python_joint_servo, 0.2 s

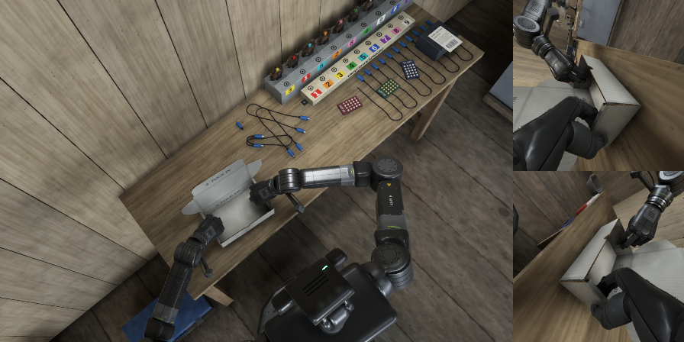R joints 65 41 -77 105 61 -53 -32, 494 -91 41, 42 -15 -89, 7 99 -13, 5, tips 15 37 123, 23 57 123, 6 58 124, -10 43 56, -22 42 51. L joints 50 49 -62 108 64 -43 -49, 498 128 45, 56 0 -83, -1 100 0, 3, tips 16 -33 124, 26 -51 124, 6 -51 124, -10 -43 56, -22 -42 51. Torso joints 284. Base. Camera 9 97 1484, 37 -14 -92, -54 -84 -9
right.servo_j([1.127, 0.713, -1.336, 1.831, 1.056, -0.927, -0.559])
right.gripper.move(0.005)
right.move_thumb(0.015, 0.037, 0.123)
right.move_index(0.023, 0.057, 0.123)
right.move_middle(0.006, 0.058, 0.124)
right.move_ring(-0.010, 0.043, 0.056)
right.move_little(-0.022, 0.042, 0.051)
left.servo_j([0.875, 0.857, -1.090, 1.887, 1.112, -0.750, -0.862])
left.gripper.move(0.003)
left.move_thumb(0.016, -0.033, 0.124)
left.move_index(0.026, -0.051, 0.124)
left.move_middle(0.006, -0.051, 0.124)
left.move_ring(-0.010, -0.043, 0.056)
left.move_little(-0.022, -0.042, 0.051)
torso.move(0.284)
base.move(0.000, 0.000, 0.000)

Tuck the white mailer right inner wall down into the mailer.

right.servo_j([1.016, 0.786, -1.326, 1.889, 0.898, -0.709, -0.589])
right.gripper.move(0.000)
right.move_thumb(0.016, 0.046, 0.120)
right.move_index(0.023, 0.056, 0.123)
right.move_middle(0.006, 0.053, 0.122)
left.servo_j([0.875, 0.853, -1.090, 1.884, 1.113, -0.748, -0.860])
left.gripper.move(0.000)
left.move_thumb(0.023, -0.073, 0.103)
left.move_index(0.019, -0.035, 0.116)
left.move_middle(0.004, -0.031, 0.110)
left.move_ring(-0.010, -0.044, 0.055)
left.move_little(-0.021, -0.041, 0.051)
